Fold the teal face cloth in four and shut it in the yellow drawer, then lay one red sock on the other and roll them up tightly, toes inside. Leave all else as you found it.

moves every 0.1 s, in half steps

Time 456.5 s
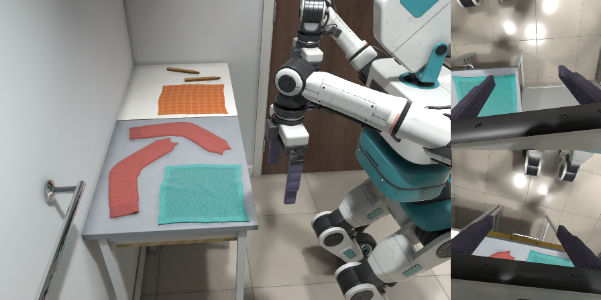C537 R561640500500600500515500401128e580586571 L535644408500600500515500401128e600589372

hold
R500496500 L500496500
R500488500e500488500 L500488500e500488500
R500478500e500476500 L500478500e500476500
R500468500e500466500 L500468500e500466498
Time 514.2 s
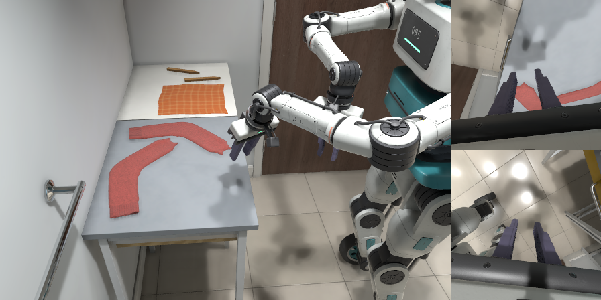C537 R578667462500600500418500557032e575596537 L513668464478591536415500448036e581601387

L502498500
hold
L500500500
hold
B501500495
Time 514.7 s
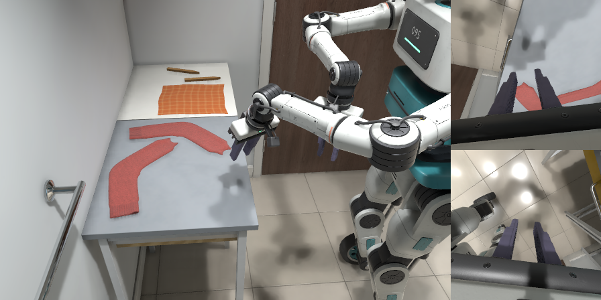C537 R578667462500600500418500557032e575596537 L513667464478591536415500448036e581601387

B502500483
B504500466
L500500504500502500500 B505500451
B506500441
R500500502 L500500502 B507499435
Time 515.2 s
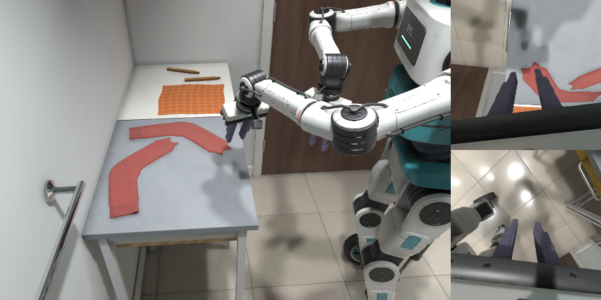C537 R574667476500600500429500570032e582596549 L510667490485591539407500464036e566601400

B507499434
L500500502 B506500438
L500500500 B506500446
B505500458
B503500474
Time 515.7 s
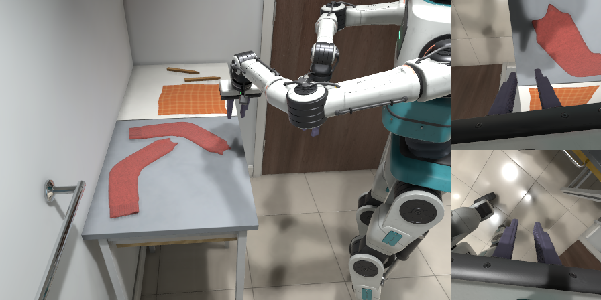C537 R572667494500600500444500583032e596596566 L512667520493591541402500482036e548601424

R500500498 L500500496
L500498494 B506500500
B517500501
B529500500
B539500500
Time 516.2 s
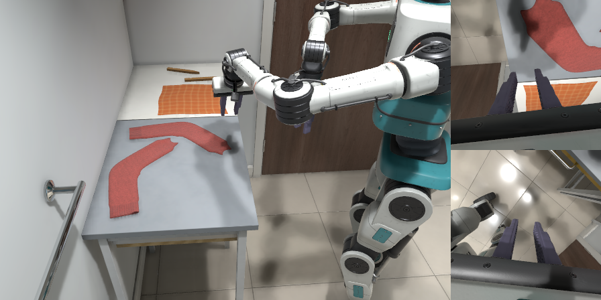C537 R564667499500600500445500583032e591596569 L504667525493591542401500484036e540601427

B547500500
B554500500
B560500500
B564500500
B565500500
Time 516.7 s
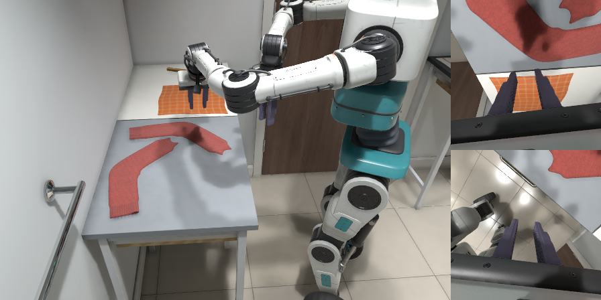C537 R534667512500600500445500583032e562596581 L474667538493591542401500484036e512601440

B564500500
L500500500 B562500500
B558500500
B551500500
B543500500
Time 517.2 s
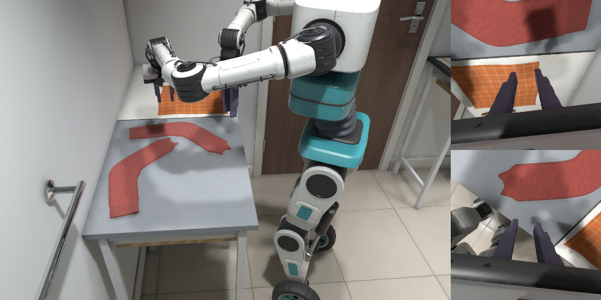C537 R504668524500600500445500583032e532596594 L445668551493591541401500484036e482601453

B534500500
B524500500
B513500500
B504500504
B501500517
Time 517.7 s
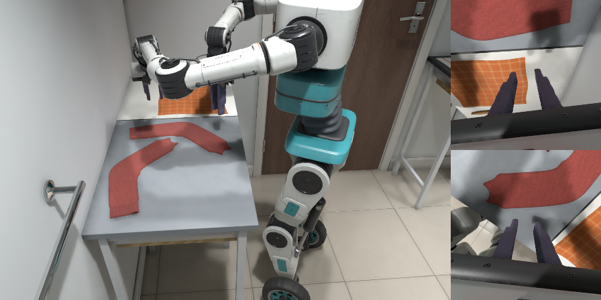C537 R496667527500600500444500583032e521596598 L436667553493591541401500483036e471601457

B503500534
R498502498 L498500496500498500500 B505500549
R498502498 B507500556
L500500498 B507500555
B505500545
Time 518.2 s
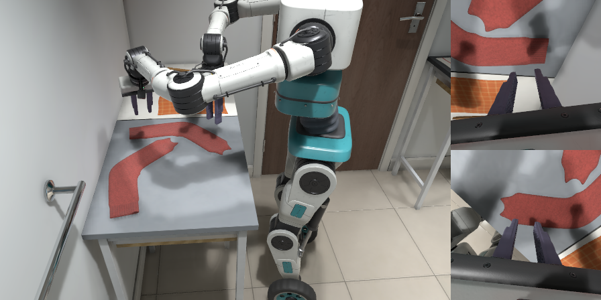C537 R492668511500600500429500571032e504597587 L429667525485591539407500464036e481601439

B503500529
hold
L500500504
hold
hold
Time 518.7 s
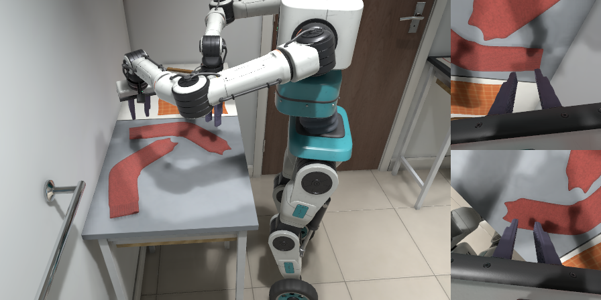C537 R492667509500600500427500569032e500597583 L428667521484591539408500461036e484601434

hold
R502510498500500500504 L496508504
R506520494 L492520510498502500500
R510536490 L485536516496502498500
R514550486 L479548519494504498500
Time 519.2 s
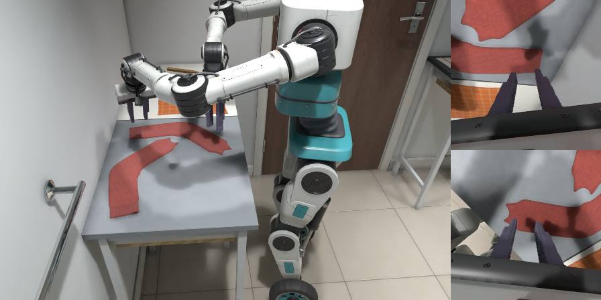C537 R494673507500600500427500569036e500599582 L425673523485592537407500462036e483603439

R519560485 L475558523492504498500
R519562483500502500500 L473560525492504498500
R514556486 L477554521494502498500
R510546488 L481546515496502500500
R506534494 L488532510
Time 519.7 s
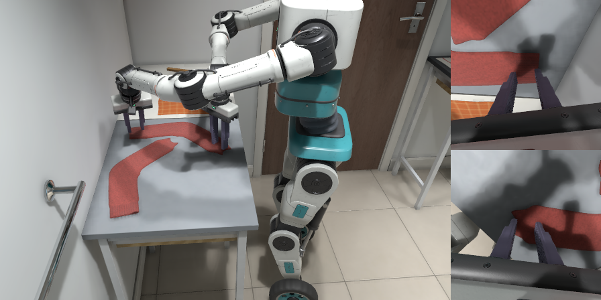C537 R498688503500600501428500569036e502607577 L420688529489594532406501465036e482609457

R504524496 L494522504
R502514498 L498514502
R500508500 L500508500
hold
hold
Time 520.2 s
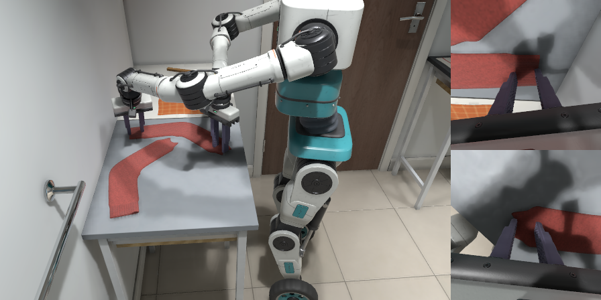C537 R498691503500600500428499569036e503609576 L419690529488594532406500465036e483610459

R500506500500500500490 L500506500498500498490
R500506500498500500490 L500506500498500498490
R500506500498500498490 L500504500500500500490
L500504498500500500490
L500506498500500500490
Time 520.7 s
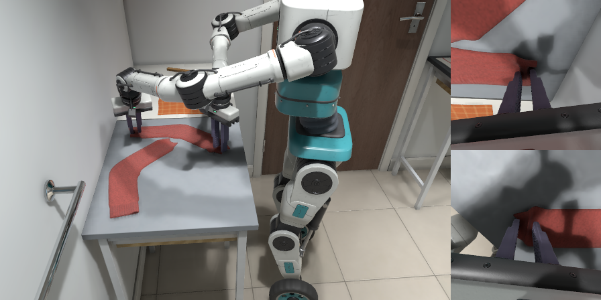C537 R498691503499600500428500569026e503609577 L419690529488594532406500465016e483610460

R502506500500500498490 L502506498500500498492
R502506500500500498490 L502504498500500498492
R502506500500500498490
L500506500500500500495
R502506500498500500492
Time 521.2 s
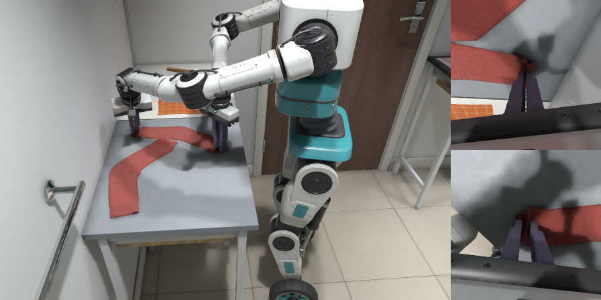C537 R498691503499600500428499569017e503609576 L419690529488594532406500465003e483610460

R502506500498500500492
R502506500500500498492
hold
R502506500500500498495
hold
